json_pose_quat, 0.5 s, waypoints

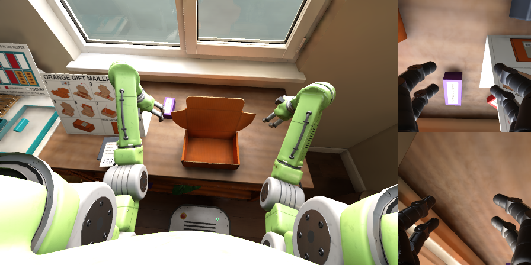R 557 -300 151, 47 1 -88, -74 56 -38, 80, tips 18 -48 146, 18 48 147, -18 48 146, -18 -48 147. L 500 256 151, 17 1 -98, -2 100 0, 79, tips 19 48 147, 18 -47 147, -18 -47 147, -18 48 147. Base. Head 4 59. Camera 102 5 700, 51 4 -86, 8 -100 0
{"right": {"position": [0.557, -0.300, 0.151], "rotation": [0.215, -0.458, 0.856, -0.110], "gripper": 0.080, "thumb": [0.018, -0.048, 0.146], "index": [0.018, 0.048, 0.147], "middle": [-0.018, 0.048, 0.146], "ring": [-0.018, -0.048, 0.147]}, "left": {"position": [0.500, 0.256, 0.151], "rotation": [0.087, -0.010, 0.996, 0.002], "gripper": 0.079, "thumb": [0.019, 0.048, 0.147], "index": [0.018, -0.047, 0.147], "middle": [-0.018, -0.047, 0.147], "ring": [-0.018, 0.048, 0.147]}, "base": [0.000, 0.000, 0.000], "head": [0.078, 1.028]}

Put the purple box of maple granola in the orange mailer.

{"right": {"position": [0.556, -0.300, 0.152], "rotation": [0.216, -0.458, 0.856, -0.110]}, "left": {"position": [0.645, 0.226, 0.118], "rotation": [0.070, 0.000, 0.998, 0.001], "gripper": 0.080, "index": [0.018, -0.048, 0.147]}, "head": [0.078, 1.026]}
